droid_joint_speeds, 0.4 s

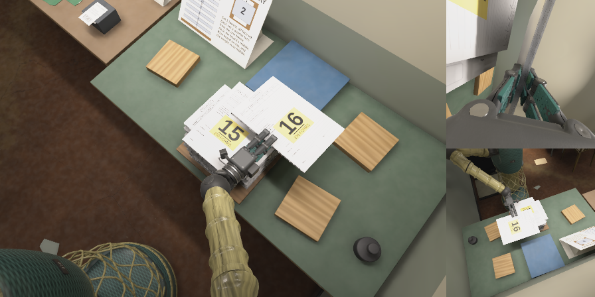R joints 131 34 31 115 6 60 42, 894 -210 248, 99 -2 -14, 14 0 99, 11. Torso joints 617. Base. Camera 568 -405 1160, 22 28 -93, 67 -74 -7

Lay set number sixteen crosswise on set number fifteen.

[-0.01, -0.22, 0.15, 0.31, 0.22, 0.44, 0.02, 1.00, 0.000, 0.000, 0.000, 0.000]
